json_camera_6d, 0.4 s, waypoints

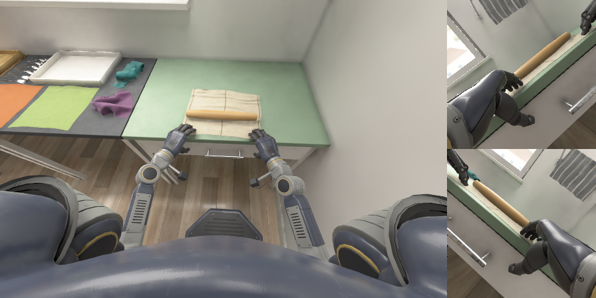R 131 -18 645, -19 -15 97, -23 -96 -19, 76, tips 15 2 125, 21 92 126, 4 93 126, -12 93 122, -27 91 108. L -146 -41 656, 25 -14 96, -30 93 21, 76, tips 15 -1 125, 21 -93 126, 4 -92 126, -13 -93 122, -28 -94 108. Base. Head 3 60. Camera 1335, 0 -50 -87
{"right": {"position": [0.131, -0.018, 0.645], "rotation": [-0.956, 0.256, -0.144, -0.227, -0.955, -0.190], "gripper": 0.076, "thumb": [0.015, 0.002, 0.125], "index": [0.021, 0.092, 0.126], "middle": [0.004, 0.093, 0.126], "ring": [-0.012, 0.093, 0.122], "little": [-0.027, 0.091, 0.108]}, "left": {"position": [-0.146, -0.041, 0.656], "rotation": [0.922, 0.338, -0.190, -0.298, 0.931, 0.209], "gripper": 0.076, "thumb": [0.015, -0.001, 0.125], "index": [0.021, -0.093, 0.126], "middle": [0.004, -0.092, 0.126], "ring": [-0.013, -0.093, 0.122], "little": [-0.028, -0.094, 0.108]}, "base": [0.000, 0.000, 0.000], "head": [0.050, 1.052]}

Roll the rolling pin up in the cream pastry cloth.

{"right": {"position": [0.131, -0.018, 0.647], "rotation": [-0.956, 0.254, -0.146, -0.227, -0.957, -0.179], "gripper": 0.074, "thumb": [0.015, 0.002, 0.125], "index": [0.021, 0.090, 0.126], "middle": [0.004, 0.091, 0.125], "ring": [-0.012, 0.093, 0.122], "little": [-0.028, 0.094, 0.107]}, "left": {"position": [-0.146, -0.039, 0.659], "rotation": [0.924, 0.334, -0.188, -0.298, 0.934, 0.196], "gripper": 0.076, "thumb": [0.015, -0.001, 0.125], "index": [0.020, -0.092, 0.125], "middle": [0.004, -0.092, 0.126], "ring": [-0.013, -0.093, 0.122], "little": [-0.027, -0.094, 0.107]}, "base": [0.000, 0.000, 0.000], "head": [0.054, 1.051]}
